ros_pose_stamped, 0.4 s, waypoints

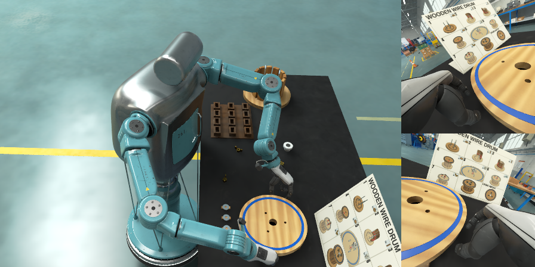R 635 -255 884, -8 34 -94, 98 21 0, 26, tips 16 18 124, 15 75 125, 6 43 74. L 575 32 884, 7 -33 -94, -98 -21 0, 26, tips 15 -18 124, 15 -75 126, 6 -44 74. Base. Camera 763 -970 2157, -36 62 -69, 86 52 2
right_pose: {position: {x: 0.6351, y: -0.2549, z: 0.8836}, orientation: {x: -0.620, y: -0.765, z: -0.108, w: 0.137}}
right_gripper: {position: 0.0260}
right_thumb: {thumb_x: 0.0155, thumb_y: 0.0183, thumb_z: 0.1244}
right_index: {index_x: 0.0155, index_y: 0.0752, index_z: 0.1254}
right_middle: {middle_x: 0.0059, middle_y: 0.0434, middle_z: 0.0743}
left_pose: {position: {x: 0.5746, y: 0.0320, z: 0.8837}, orientation: {x: 0.766, y: -0.619, z: 0.135, w: 0.108}}
left_gripper: {position: 0.0262}
left_thumb: {thumb_x: 0.0152, thumb_y: -0.0182, thumb_z: 0.1242}
left_index: {index_x: 0.0154, index_y: -0.0749, index_z: 0.1256}
left_middle: {middle_x: 0.0064, middle_y: -0.0439, middle_z: 0.0739}
base: {forward: 0.0000, left: 0.0000, turn_left: 0.000}

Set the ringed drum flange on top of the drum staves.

right_pose: {position: {x: 0.6345, y: -0.2526, z: 0.8839}, orientation: {x: -0.620, y: -0.765, z: -0.109, w: 0.135}}
right_thumb: {thumb_x: 0.0154, thumb_y: 0.0185, thumb_z: 0.1244}
right_index: {index_x: 0.0154, index_y: 0.0754, index_z: 0.1254}
right_middle: {middle_x: 0.0059, middle_y: 0.0435, middle_z: 0.0735}
left_pose: {position: {x: 0.5752, y: 0.0298, z: 0.8833}, orientation: {x: 0.766, y: -0.619, z: 0.136, w: 0.107}}
left_gripper: {position: 0.0263}
left_thumb: {thumb_x: 0.0153, thumb_y: -0.0180, thumb_z: 0.1242}
left_middle: {middle_x: 0.0063, middle_y: -0.0443, middle_z: 0.0735}
base: {forward: 0.0002, left: -0.0001, turn_left: 0.000}
